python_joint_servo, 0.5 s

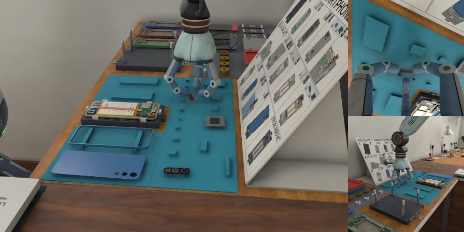R joints -7 32 94 -3 43 107, 506 65 10, 0 -1 -100, -14 -99 1, 30, tips 0 -23 132, 20 12 133, -20 12 133. Torso joints 155. Base. Camera 559 -768 399, -11 87 -47, 99 12 0
arm.servo_j([-0.126, 0.553, 1.636, -0.045, 0.759, 1.872])
arm.gripper.move(0.030)
arm.move_thumb(0.000, -0.023, 0.132)
arm.move_index(0.020, 0.012, 0.133)
arm.move_middle(-0.020, 0.012, 0.133)
torso.move(0.155)
base.move(0.000, 0.000, 0.000)

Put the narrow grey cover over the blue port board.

arm.servo_j([-0.124, 0.572, 1.643, -0.045, 0.733, 1.950])
